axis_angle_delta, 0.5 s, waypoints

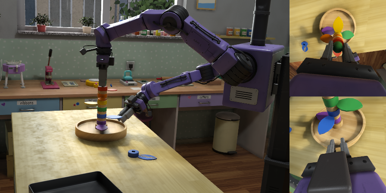R 584 188 54, 30 77 -56, 93 -36 0, 20. L 625 290 233, 0 0 -100, 47 -88 0, 32. Camera -253 1569 543, 45 -86 -23, -88 -47 6

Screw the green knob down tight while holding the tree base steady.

right position: 0.1 0.0 -1.0; rotation: -0.84 0.51 -0.18 1.1
left position: 0.2 0.1 -0.2; rotation: -0.11 0.06 -0.99 3.5; gripper: 2.2
